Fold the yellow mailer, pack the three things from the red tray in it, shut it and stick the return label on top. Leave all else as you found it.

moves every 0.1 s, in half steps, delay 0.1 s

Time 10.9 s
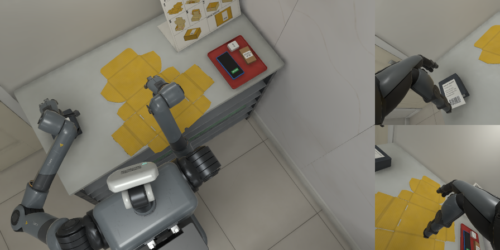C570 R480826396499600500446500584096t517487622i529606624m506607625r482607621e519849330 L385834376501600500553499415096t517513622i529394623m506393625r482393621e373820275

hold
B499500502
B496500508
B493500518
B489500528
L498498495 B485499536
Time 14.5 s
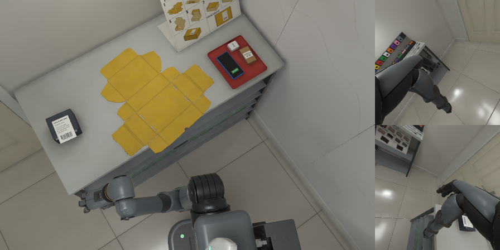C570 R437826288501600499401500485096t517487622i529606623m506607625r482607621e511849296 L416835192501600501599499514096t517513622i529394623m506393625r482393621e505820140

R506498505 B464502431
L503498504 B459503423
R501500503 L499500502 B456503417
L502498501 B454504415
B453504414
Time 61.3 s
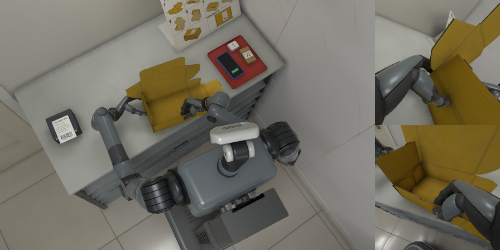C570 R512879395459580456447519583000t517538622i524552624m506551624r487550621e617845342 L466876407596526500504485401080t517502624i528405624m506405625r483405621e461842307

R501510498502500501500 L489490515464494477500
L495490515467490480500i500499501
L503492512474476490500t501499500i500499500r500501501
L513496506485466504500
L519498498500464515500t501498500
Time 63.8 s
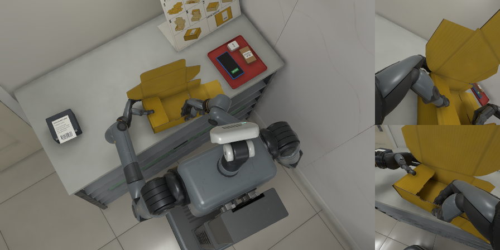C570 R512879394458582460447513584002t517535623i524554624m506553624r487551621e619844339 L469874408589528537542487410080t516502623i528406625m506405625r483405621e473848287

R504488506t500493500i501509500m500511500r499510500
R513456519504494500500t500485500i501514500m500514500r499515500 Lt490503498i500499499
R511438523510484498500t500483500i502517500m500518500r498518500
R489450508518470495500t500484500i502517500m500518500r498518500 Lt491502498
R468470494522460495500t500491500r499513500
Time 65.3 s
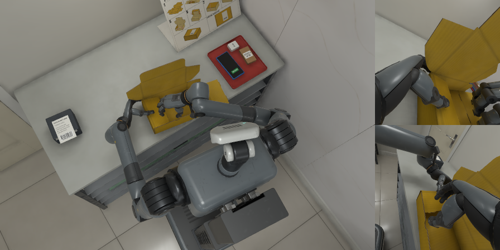C570 R494862390493599487401495516050t517513623i526579624m506580624r484580621e607837377 L469874408589528537542487410081t516503623i528405625m506405625r483405621e473848287

R453506482524458496500 Lt493499500
R455508483527458495500
R456508481527456495500
R459522483522460495500 Lt494499500
R470552488515472496500
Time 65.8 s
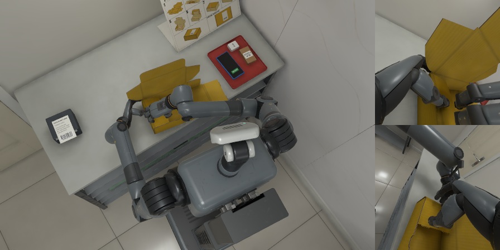C570 R482863386499599510403501475050t517513623i526579624m506580624r484580621e593831388 L469874408589528537541487410081t516502624i528405625m506405625r483405621e473848287

R483570494509484500500t500502500r500498500
R493556497502494505500t500506500i500498500m500499500 Li500501499
R496538498496500509500t500502500i500499500r500499500 Lt493498499
R498532499496500509500t500504500i500495500m500495500r500496500
R498532499496500509500t500499500r500495500 Li500499500
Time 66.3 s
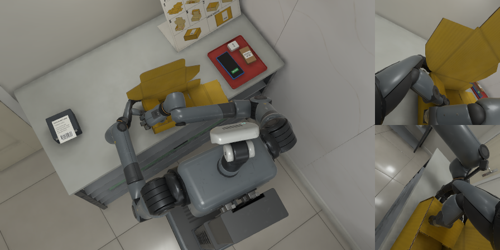C570 R477876384495598517408502461047t516516623i526578624m506579624r485578621e590832387 L469875407589528537541487410080t516502624i528406624m506405625r483405621e473848287

R497528501496500509500m500495500
R497524501495502511500i500496500m500495500r500495500 Lt495499499
R498520499495502511500m500495500r500495500 Li500500501
R498518499496500509500i500496500m500495500r500495500
R497518501496500509500i500497500m500495500r500495500
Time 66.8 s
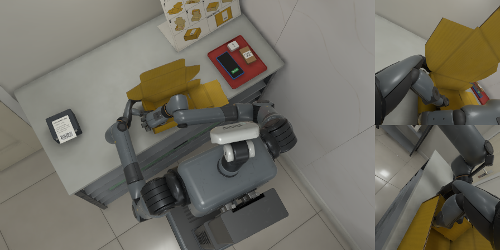C570 R476882384487598513408493462042t516514623i526572624m506572624r485571621e593835383 L469875408589528537541487410079t516501623i528405624m506405625r483405621e473848287

R496516500497500507500i500497500m500495500r500495500 Lt495500500
R495510497500500500500i500497500m500495500r500496500 L501506498
R493506497503500495500i499493500m500495500r500495500 L501504498t495500500
R491504496504500491500i500497500m500495500 L499502497
R491502496503500488500i500497500m500495500r500495500 L499500497t496500500
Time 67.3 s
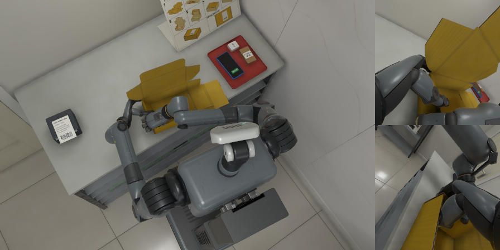C570 R475885383485598512408491462035t516514623i525567624m506564624r486564621e592836382 L469875408589529537541487410080t516501623i528405625m506405625r483405621e473848287

R493500497503500488500i500496500m500495500r500495500 L501500498
R496500500505502489500i500497500m500495500r500495500 L501500498i500501499
R498500499504500491500i500496500m500495500r500495500 Lt498499500
R498500499504500491500i500496501m500500499r500500499 Lt499499500
R498502499504500491500i500496500m500501499r500501500
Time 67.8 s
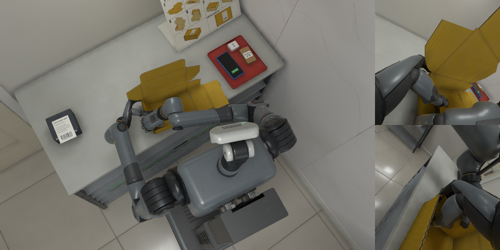C570 R474885383495599516408501462031t516512623i525561624m506558625r486558621e587835383 L469874407589528537541487410080t514502624i528406624m506405625r483405621e473848286

R498502499503500493500i500495500m500501500 Lt500499500
Ri499494500 L500500500
R498498499501500498500t501508500i500499499r500499500
R500498500501500498500t501520498i500494497m500497498r500497499 Lt500500499
R500500500502500496500t502531494i499488494m500494497r500496498 Li500499501
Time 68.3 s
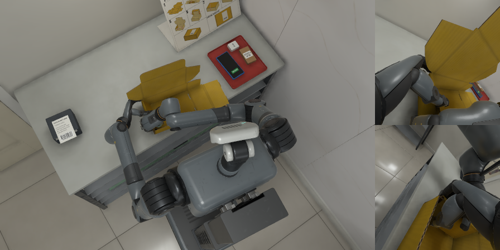C570 R474886382500598519408507462029t516513623i524556625m506559625r486559621e584834384 L469874407589529537541488410079t515501624i528406624m506405625r483405621e473848286

R498498499502500496500t503532492i499483492m500492496r500496498
R497498501503500495500t502521494i499484493m500493497 Lt500501500
Rt502522493i498480492m500490497
R500496500502500496500t502523493m500490497 Li500501500
Rt502525492i498480492m500490497
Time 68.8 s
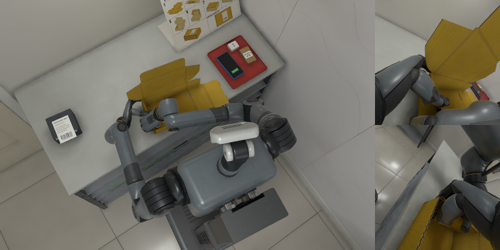C570 R473886382503598520408511462010t517527622i524553624m506554623r487555620e582834385 L469874407588529537541488410080t517501623i528405625m506405625r483405621e473848286

R500498500
hold
hold
hold
L500508500
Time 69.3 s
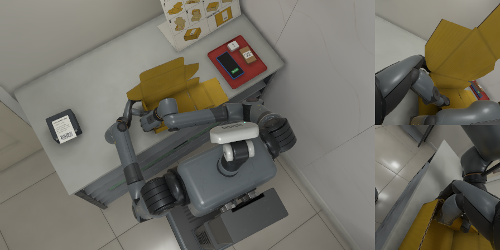C570 R474885382504598520408512462008t516527623i524550624m506552624r487554619e582834385 L469874407588529537541488410079t518501623i528405625m506405625r483405621e473848286

L500514500t498501501
L501518498
Rt502519495i499487494m500494497 L501520498t495500501
R497494501t501507498i500496498m500498499 L502518501t493498500
R497494501t500499500i500501500m500501500r500501500 L502514501t491496500
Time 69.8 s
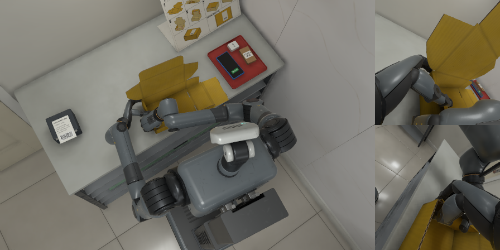C570 R474886382504598520408512462008t516526623i524550624m506552624r487554619e582834385 L469876407589528537541487410084t523506624i528405625m506405625r483405621e473848287

Rt500499500i500501500m500501500r500502500 Lt490494500
Rt500499500i500502500m500502500r500503500 Lt489494500
Rt500499500i500502500m500503500r500503500 Lt488494500
Rt500497499i501506500m500507500r500505501 Lt487494500
Rt501499500i501510500m500509500r500506501 Lt486493499
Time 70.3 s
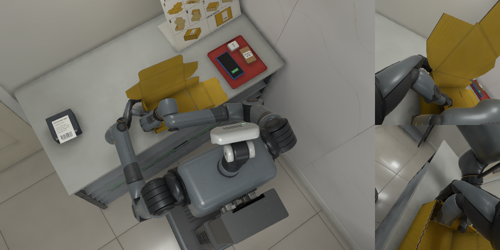C570 R473885382504598521408512462015t516523623i524553624m506555624r486557619e582834385 L469876407589529536541487410082t523504624i528405625m506405625r483405621e473848287

Rt501501500i501509500 Lt485493499
Rt501503501r500503501 Lt484493499
Rt500505500r500502501 Lt483493499i500500499
L501508498t483493499
Rt500505500i500501501 L501502498t483493499
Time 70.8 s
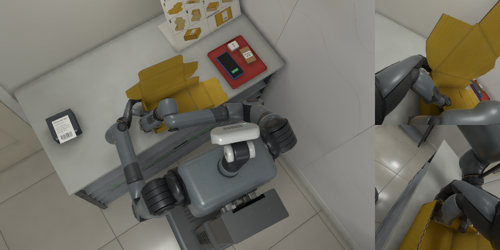C570 R474885382504598521408512462022t517524624i525563624m506563624r486563621e582834385 L469876407589528536541486410080t520502623i528406625m506405625r483405621e473848287

L500498500t484493499
Rt500505500 L498496499t486494499
L498498499
Rt500504499 Lt491496500i500500501
Lt494497500
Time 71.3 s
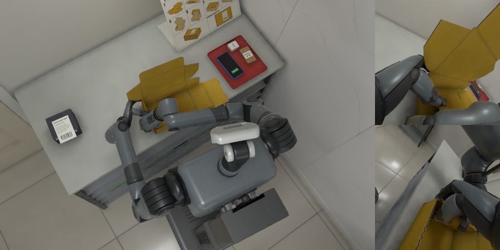C570 R474885382504598520408512462020t517528624i525564625m506563624r486564621e582834385 L470874407589528537542486410078t511499623i528405624m506405625r483405621e473848286

Rt501503499 Lt495497500
Lt497497500
R498494499t501500500i500503500m500504501r500504500 L492504498t498497500
R498454499t500497500i500505500m500506501r500505500 L466496493500500500500t499497500
R501412503500502500500t500496499m500505500 L437488484498500499500t499498500i500501500
R513398510498508499500t500497500 L421490476498500499500t500499500
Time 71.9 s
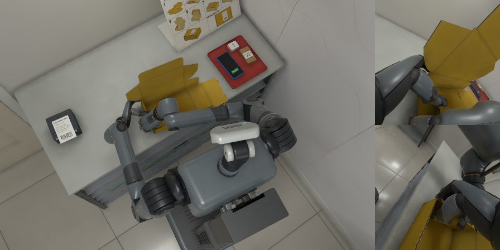C570 R474881382504598520408512462022t517527624i525566625m506566625r486567621e582833386 L467874407589529536541486410078t511499624i528405625m506405625r483405621e472848286

R531406519496516498500t500499500 L418498468t501500500
R558436532490532498500 L419504465t502502500
R582468543486546498500 L428504460501502503500t504500500i500502500m500503500r500503500
R592486549485552500500e583516475 L464496441497502507500t504494500i499507500m500508500r501508500
R593490552487552499500t500497500i500503499m500502500r500503500e581514469 L502484419494504513500t503490500i499511500m500512500r501512500
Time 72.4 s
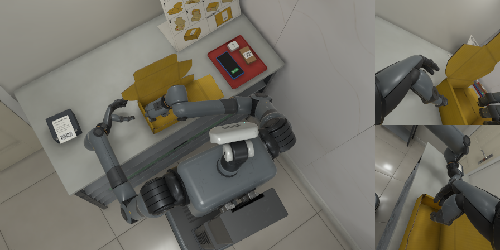C570 R485861388509599512402511482028t517525623i525569625m506569624r485569621e591831388 L446873398589529536541485410077t514499624i528406625m506405625r483406621e462845285

R587492550486550498500t500494500i501506499m500506500r499506500 L530476408492506518500t501490500i499511500m500512500r501512500
R579496548486552498500 L541470413490508522500t501490500i499511500m500512500r501512500
R574500550486552498500 L560468433487510527500t500490500i499511500m500512500r501512500
R568504552486552498500 L577468454485512533500t500491500i499512500m500512500r501512500
R566506553486552498500 L590466467481512535500t500491500i499508500m500505500r500505500
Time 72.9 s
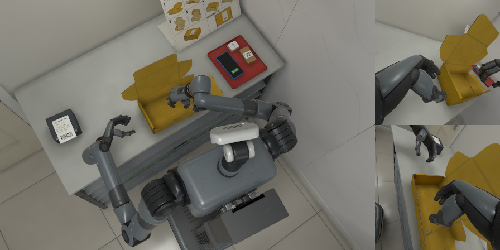C570 R507860402511599494405512528039t517519623i526574624m506575624r485574621e610833380 L453867377583548528539485409045t517485624i526423625m506423625r485424621e466842263

R564506552486550498500 L597468477481512535500t500491500i499506500m500506500r500505500e508488468
R562504551487550499500 L598482499483514536500t500498499i500503499m500502499e502502501
R559506548487548499500 L595496523484512534500t501490498i499509498m500507499e493514534
R538506533492530498500 L586510547486510531500t500500499i500501500m500501500e491524562
L578520561487510527500t501492499i500504500m500502500
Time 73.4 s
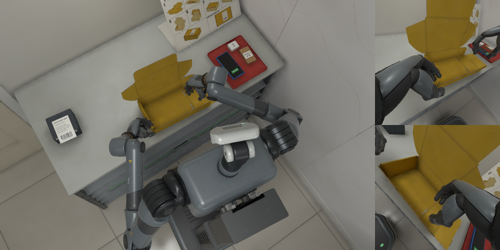C570 R524861415504597476428519566039t517519623i526575624m506575624r485575621e619834373 L478863373565576509534482408025t517475623i525434624m506433624r486432621e467840259

R499500502 L573524565488508525500t500502501i500497501m500499500
L569524561490508522500t500498500i500501500m500501500
L544514538493504514500t499503501i500498500m500499500
L516504514
Li500498500
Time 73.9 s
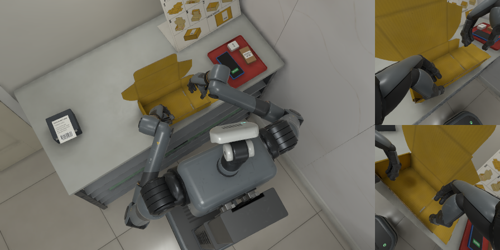C570 R526861416504597475431521569039t517519623i526575624m506575624r485575621e619834373 L495868387548588496532479408020t517471623i525435624m506434624r486433621e467846280

hold
L498500499
hold
L504512500504496502500t500498500r500502500
L508532497512490503500t501494499i500503500m500501500
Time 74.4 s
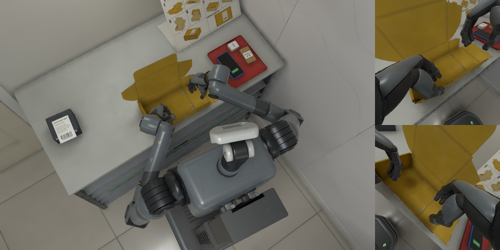C570 R526861416504597475430521569039t517519623i526575624m506575624r485575621e619834373 L495868388548588497532479408023t517473624i525433625m506433624r486433621e467846280

L515546496514488504500t500498500i500501500m500500501r500502500
L521548499t500494499i500503500m500502500
L518538500504498502500t500502500i500501500
L508520502
L502506501
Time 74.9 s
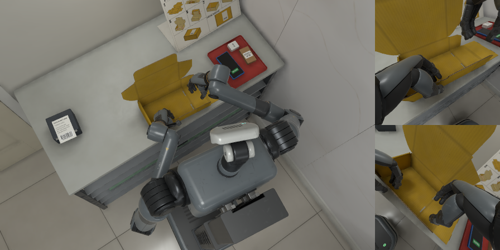C570 R526861416504597475430521569039t517519623i526575624m506575624r485575621e619834373 L499878388545589506538487409016t517468623i525436625m506435625r486435621e473847274

hold
Lt500497500i500504500m500505500r500505500
hold
Li500505500m500505500r500505500
Lt500497500i500505500m500505500r500505500
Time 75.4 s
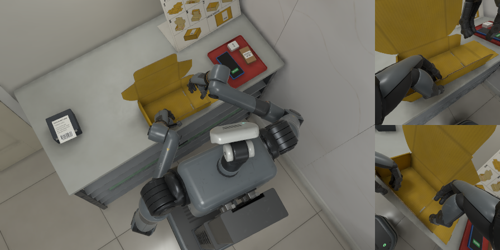C570 R526861416504597475430521569039t517519623i526575624m506575624r485575621e619834373 L499879388545589506538487409014t517469623i525439625m506439624r486438621e473847274

Lt500497500i500505500m500505500r500505500
Li500505500m500505500r500505500
Lt500497500i500505500m500505500r500505500
Lt500497501i500505500m500505500r500505500
Lt500498499i500502499m500500499r500506500
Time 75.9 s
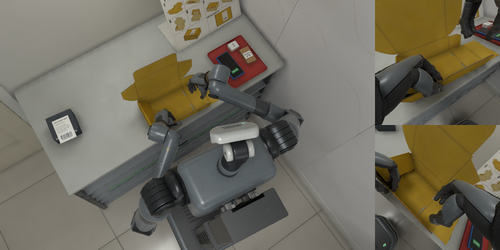C570 R526861416504597475430521569039t517519623i526575624m506575624r485575621e619834373 L499879388545589506538487409004t517466623i524445625m506446625r487445621e473847274

Lt501489496i500505497m500502498r500504500
Lt502479492i499510495m500504497r500504498
Lt504472487i499514493m500507496r500506497
R498502499498504508500 L485500504498500499500t504473488i499513494
R494506499494510522500 L461500513496500498500i499514494m500507497r500505498
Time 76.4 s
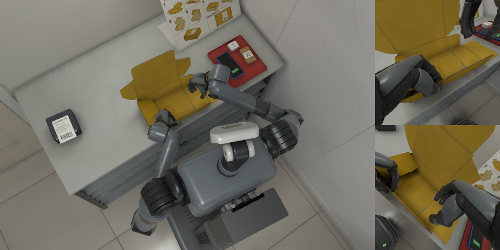C570 R526861416504597475430521569039t517519623i526575624m506575624r485575621e619834373 L499879388545589507538487409000t517463623i524449624m506447623r487448621e473847274

R490510498493514530500 L442500519495500497500
R487512499493514534500 L439500522493502497500
R487512499493514534500 L440502520493502497500i499513494
R488512497493514534500 L440500520493500497500
R488512497493516534500 L453504516495500497500
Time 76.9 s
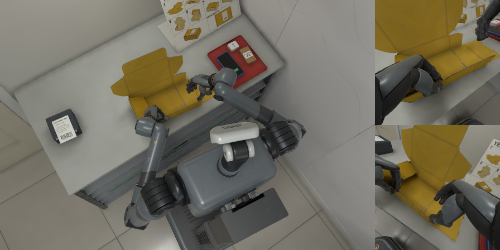C570 R522863416476593470435508576039t517519623i526575624m506575624r485575621e622838361 L486879392547588502537483409000t517463623i524449624m506448624r487448622e465846279

R490512498493516534500 L474508508
R492510498494512526500 L493510501
R496506500496506514500
R497502501 Lr500506497
hold
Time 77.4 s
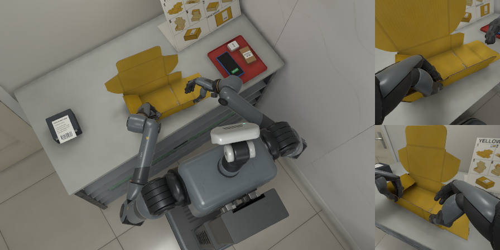C570 R520865415451582469443497582040t517519623i526575624m506575624r485575621e623841350 L480879394548588501536481409000t517463623i524449624m506448624r487448622e462845282

hold
hold
hold
R496500500
hold
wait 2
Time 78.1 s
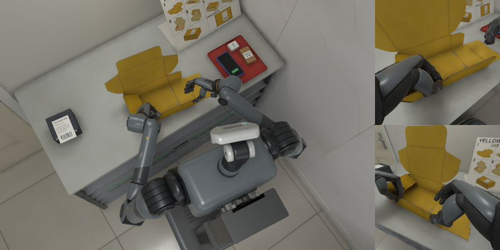C570 R519865415451582469443497582040t517519623i526575624m506575624r485575621e622842350 L480879394548588501536481409000t517463623i524449624m506448623r487449621e462845282

R498538495500504500500
R494572493500510500500
R491570514500508500500
R486542540
R475518554
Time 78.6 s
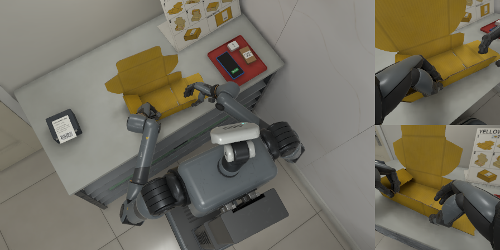C570 R518876415450581471447497585040t517519623i526575624m506575624r485575621e620843346 L480879394548588501536481409000t517463623i524449624m506448623r487449621e462845282

R462506553 Li499511495
R448500540
R438500524
R434500504t500502500
R437500488t500503500
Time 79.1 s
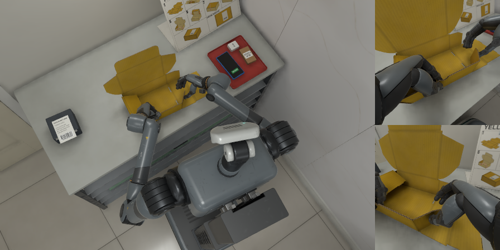C570 R507878426450581471447497585041t517517623i526575624m506575624r485575621e610845357 L480879394548588501536481409000t517463623i524449624m506448623r487449621e462845282

R444500469
R456494462t501503500
R494466484
R534440518501502503500
R557452549505506509500t501500500
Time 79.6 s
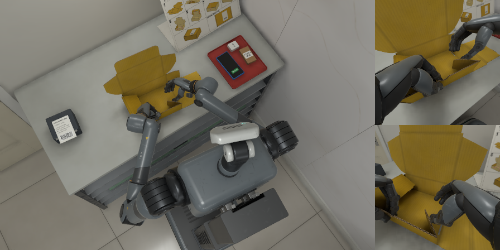C570 R496875421450582472447497585038t516521623i526575624m506575624r485575621e602847356 L480879394548588501536481409000t517463623i524449624m506448623r487449621e462845282

R562484566507512512500t501499500
R561510577509516518500t500498500
R555528581512516521500
R550538583512516521500
R536542583511516518500
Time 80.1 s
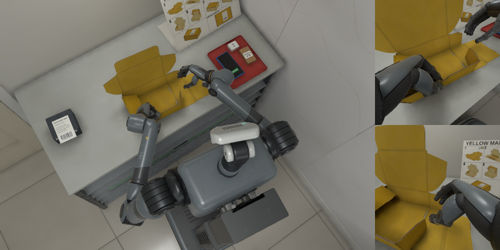C570 R511871438437576483457484589039t517519623i526575624m506575624r485575621e610845357 L480879394548588501536481409000t517463623i524449624m506448623r487449621e462845282

R496550571509512513500
R457554549506508507500
R449534500
R463510456
R490494431
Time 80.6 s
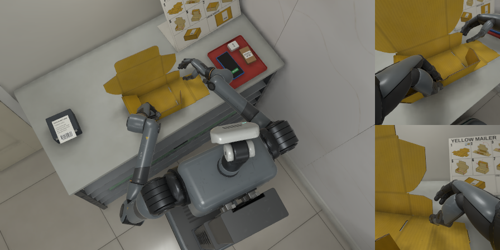C570 R509883452428569494468474591040t517519623i526575624m506575624r485575621e604845362 L479879395548588501536481409000t517463623i524449624m506448623r487449621e462845282

R510492427
R504494431
R487496432i500498500
R466496440
R450498450e471508467
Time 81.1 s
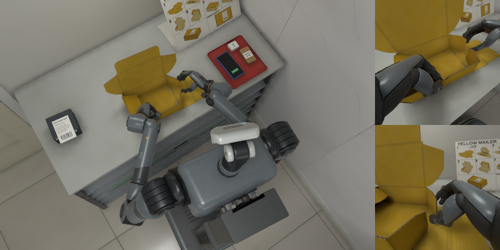C570 R507881434428570495468474591041t517519623i526576624m506575624r485575621e604849344 L480879394548588501536481409000t517463623i524449624m506448623r487449621e462845282

R435500470i500497500e469504495
R438498486t500496500i500501501m500503500r500504500e476502518
R485474500t500489500i501509501m500509500r499509500e523494526
R541446506497502501500t501482500i502518500m500514500r499513500e564488519
R571440509486506502500t501476499i502524499m500517500r499516500
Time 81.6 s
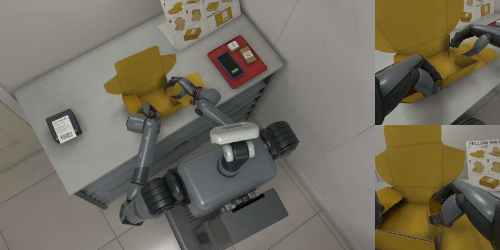C570 R496878427429570494468474591046t516515623i526576625m506578625r485578621e600849343 L479879394548588501536481409000t517463623i524449624m506448623r487449621e462845282

R573452510472512503500t501476498i502522498m500518500r499515500
R560470513463516505500i501513499m500517500r498518500
R549484514458518505500t500493499m500513500
R542492513458520505500i500503500r499509499
R542494513456520504500
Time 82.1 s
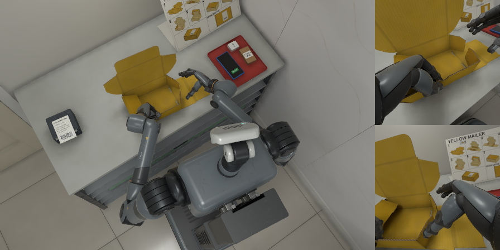C570 R513867429425565486479498598096t517486622i529604624m506604625r482604622e611847343 L479879394548588501536481409000t517463623i524449624m506448623r487449621e462845282

R541494512456518504500r500501500
R541494512459518503500
R543494511459520503500
R541494511456520504500
R541494512456518504500
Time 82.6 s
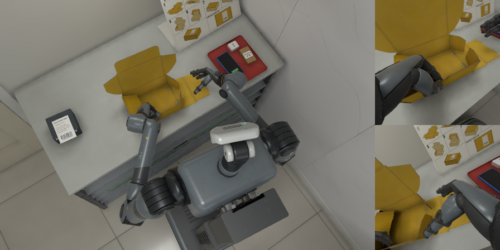C570 R524865432419554476496536593096t517487622i529605624m506607625r482607621e612847344 L479879394548588501536481409000t517463623i524449624m506448623r487449621e462845282

R541494512458518505500
R542494513458520505500 Li499510495m500507496r500506497
R541494511456520504500 L500506500496500498500
R541494511457518502500 L495490502493500490500
R541496511459518503500 L488472507490498484500
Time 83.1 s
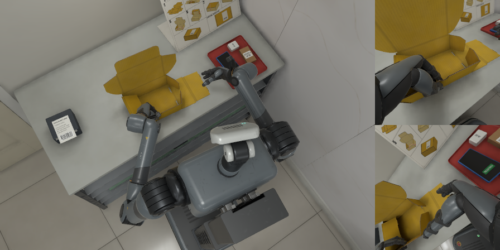C570 R536863434412539472509570570096t517487622i529605624m506607625r482607621e611846348 L479879394548588500536480409000t517463623i524449624m506448623r487449621e462845282

R540498510458518505500 L483458512487498476500
R536502508458518505500 L484458510487498476500
R529520505456520504500 L490474507492500485500
R521538503456520504500 L496492503496500494500
R509558500458518505500
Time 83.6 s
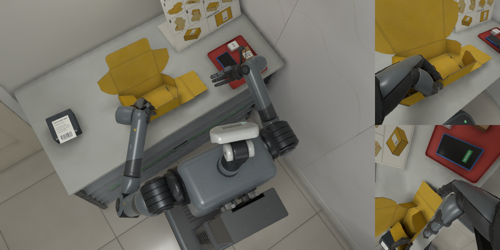C570 R545863437406525476515592535096t517487622i529605624m506607625r482607621e610846352 L476871396562578493532467411000t517463622i524448624m506449623r487451620e458843289

R497570496461518504500
R472550494475512502500
R449520492
R440502492
R438500491
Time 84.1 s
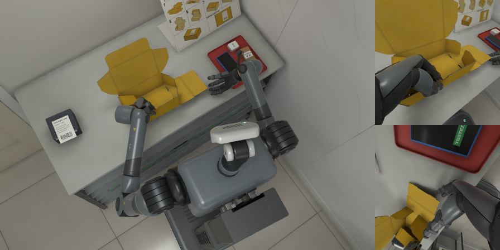C570 R541875436403516481515599507096t517487622i529605624m506607625r482607621e605847354 L476871396562578493532466412000t517463622i524448624m506449623r487451620e458843289

R437500493
R442502493 L501504498i499512495r500503498
R462500496499500502500 L507518494505500509500
R483500499498500504500i500502499 L513536491509500518500
R496498500498500504500 L518544489511500523500
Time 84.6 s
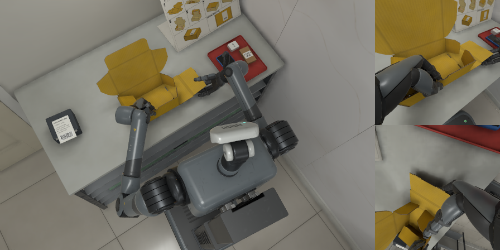C570 R526876434403516481515599507096t517487622i529605624m506607625r482607621e599848354 L477872396560580494533468411000t517463622i524448624m506449623r487451619e458843288

R497498501498500504500i500503499 L520542490510500520500r500502499
L514528493507502514500
hold
Ri500502499
L501510498496500498500
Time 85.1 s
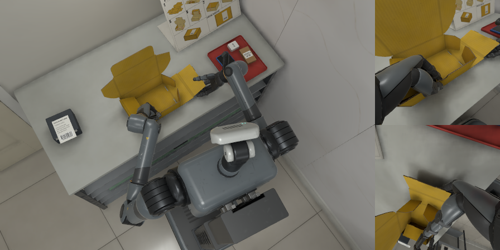C570 R525875434403513481512599506096t517487622i529607623m506607625r482607621e598848354 L480879394547588501537482409000t517463622i524448624m506448623r487450620e462845282

hold
Ri500501500
R502500501
Ri500502499
hold
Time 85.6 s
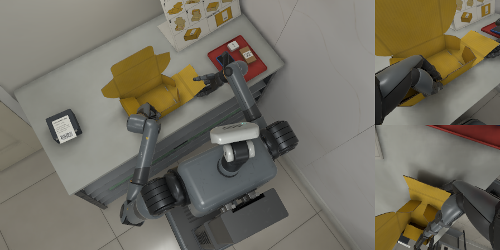C570 R526875434403513481512599506096t517487622i529607623m506607625r482607621e598848354 L479879394548588501537481409000t517463622i524448624m506448623r487451620e462845282

hold
hold
R535500492i500499501
R568496481t500503501i499494502m500497500r500497500
R578484475t500508502m500491500r501492500
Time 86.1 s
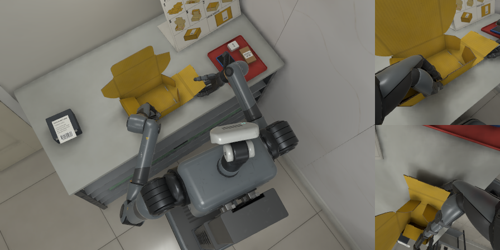C570 R528875433403513481513599506096t517487622i529608623m506607625r482607621e599848353 L479879394548588501537481409000t517463622i524448624m506448623r487451620e462845282

R565466475t500511502i500499500m500488500r501489500
R538442485t500511501m500489500r501489500
R511430494503496499500t499512500m500488500r501489500
R489446499513486495500t499510500m500488500r501489500
R477470502527474489500t500501500i500501500m500500499r500499500 Lt503474488m500508496r500501500
